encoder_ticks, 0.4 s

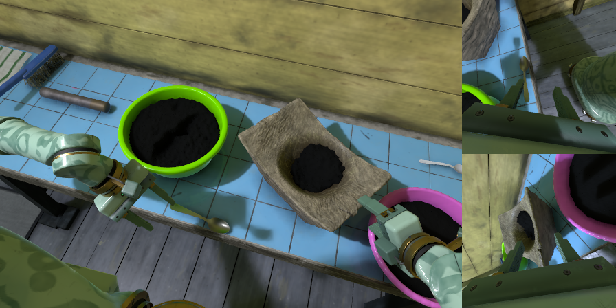R joints 93 113 -91 110 148 -36 17, 488 -513 169, 67 35 -65, -41 -56 -72, 62. L joints 88 18 -80 125 -141 86 -46, 408 -82 134, -4 -54 -84, -85 46 -26, 59. Torso joints 70. Camera 202 -296 766, 52 13 -85, 23 -97 -1
3111,3331,1010,3298,3734,1637,2238,62,3046,2255,1133,3468,443,3024,1530,59,70

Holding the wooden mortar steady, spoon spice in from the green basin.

3127,3324,986,3289,3757,1650,2218,62,2788,2292,1211,3359,460,2753,1563,55,70
